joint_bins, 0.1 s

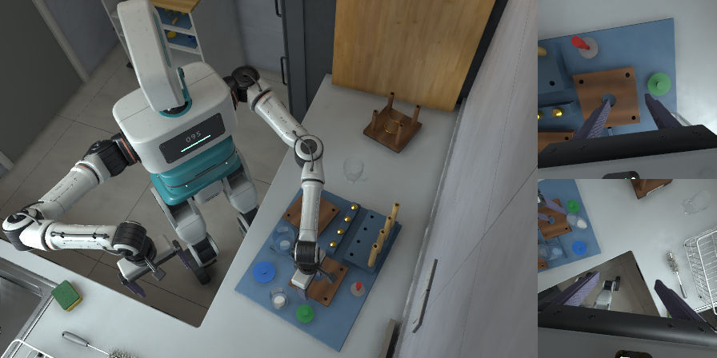R joints 121 54 -103 104 110 -98 49, 429 -272 1095, 0 0 -100, 0 -100 0, 128. L joints 79 9 -97 49 -95 76 -113, 594 95 816, 3 2 -100, 43 -91 0, 80. Torso joints 381. Base. Camera 981 -167 2198, -49 23 -84, 55 83 -10

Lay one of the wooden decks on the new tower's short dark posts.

128 128 128 128 128 128 128 255 125 126 127 122 127 125 125 160 128 128 128 128
